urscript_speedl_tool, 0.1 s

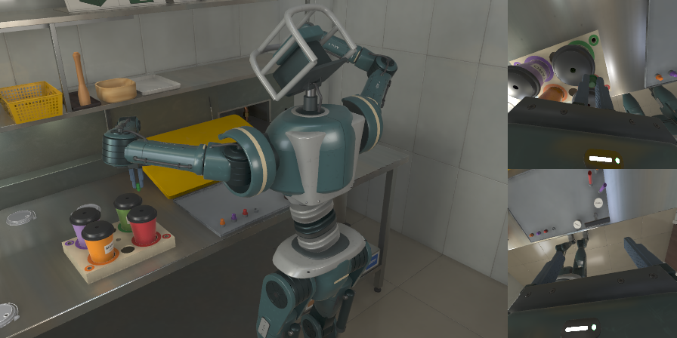R 183 468 1682, 0 100 0, 79 0 61, 110. L -409 704 1381, 1 100 0, 99 -1 16, 13. Base. Camera 902, -1 43 90, 100 2 0

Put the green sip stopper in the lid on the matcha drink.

speedl(in_tool([0.000, 0.000, 0.000, 0.00, 0.00, 0.00]), a=5) # right
rq_move(0) # right
speedl(in_tool([-0.017, -0.120, -0.015, 0.00, 0.00, 0.00]), a=5) # left
rq_move(235) # left
set_base([0.000, 0.000, 0.00])
